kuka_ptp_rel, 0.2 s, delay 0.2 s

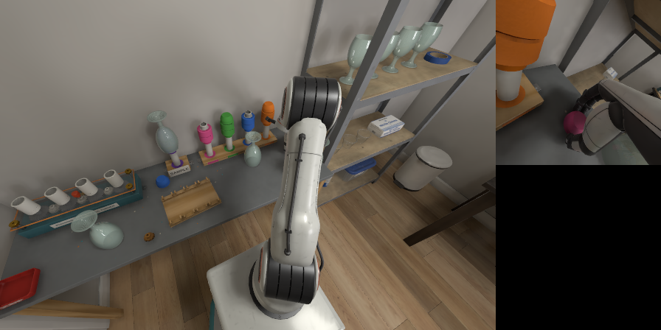R joints 34 35 101 -68 28 82, 582 -423 24, 0 0 -100, 34 -94 0, 56, tips 22 27 177, 34 103 178, 8 105 178, -14 57 94, -30 56 85. Torso joints 461. Base. Camera 11 121 763, 58 -28 -76, -44 -90 0

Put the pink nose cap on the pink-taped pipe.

PTP_REL {A1 0.01, A2 -0.62, A3 0.01, A4 1.07, A5 0.35, A6 -1.37}
GRIP(37.1)
SET_thumb({thumb_x 2.8, thumb_y 36.8, thumb_z -8.9})
SET_index({index_x -1.9, index_y -17.0, index_z -3.9})
SET_middle({middle_x -0.8, middle_y -15.2, middle_z -3.9})
SET_ring({ring_x 0.0, ring_y 0.1, ring_z -3.3})
SET_little({little_x 0.8, little_y 0.8, little_z -3.4})
